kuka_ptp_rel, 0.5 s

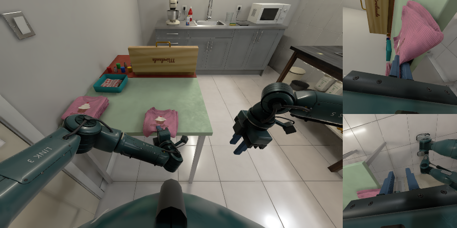R joints 90 64 -97 124 -90 78 -31, 371 -224 952, 0 14 -99, -100 0 0, 30. L joints 69 5 -122 84 1 -99 33, 539 62 847, 92 32 -23, -25 1 -97, 5. Torso joints 415. Base. Head 0 43. Camera 112 0 1348, 73 0 -68, 0 -100 0

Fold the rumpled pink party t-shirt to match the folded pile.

L: PTP_REL {A1 4.51, A2 1.91, A3 2.62, A4 4.70, A5 2.18, A6 -0.91, A7 -3.29}
L: GRIP(4.3)
